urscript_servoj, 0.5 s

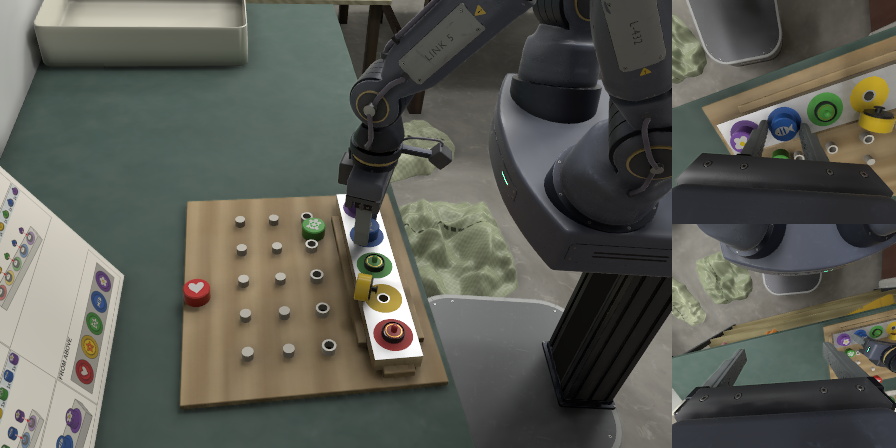R joints -14 7 28 107 -18 81 46, 312 -85 306, 0 0 -100, 0 100 0, 110. L joints -10 34 -10 114 -25 35 7, 412 198 52, -1 0 -100, 26 97 0, 45. Torso joints 527. Base. Camera 490 890 679, -4 -74 -67, -100 -2 7
servoj([-0.2371, 0.1154, 0.4804, 1.8656, -0.3169, 1.4209, 0.8090]) # right
rq_move(0) # right
servoj([-0.1744, 0.5969, -0.1825, 1.9970, -0.4407, 0.6159, 0.1295]) # left
rq_move(151) # left
set_torso([0.527])
set_base([0.000, 0.000, 0.0000])

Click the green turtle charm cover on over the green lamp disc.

servoj([-0.2370, 0.1154, 0.4803, 1.8678, -0.3172, 1.4186, 0.8095]) # right
servoj([-0.1712, 0.5731, -0.1429, 1.9343, -0.4279, 0.7070, 0.0553]) # left
rq_move(152) # left
set_base([0.000, 0.000, 0.0003])
